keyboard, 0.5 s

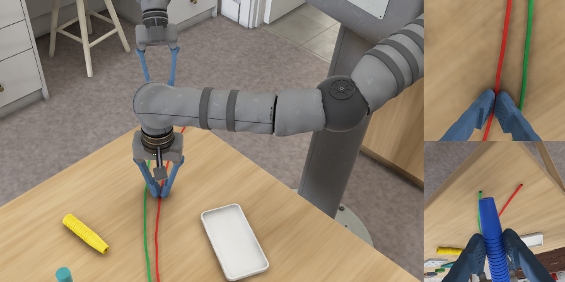R -94 748 929, 11 69 -71, 99 0 15, 23. L -81 841 696, 0 100 0, -100 0 4, 1. Camera 853, 3 70 71, 100 -4 0

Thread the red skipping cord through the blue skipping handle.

R> d1 r1 s7 x9 L> r39 x1
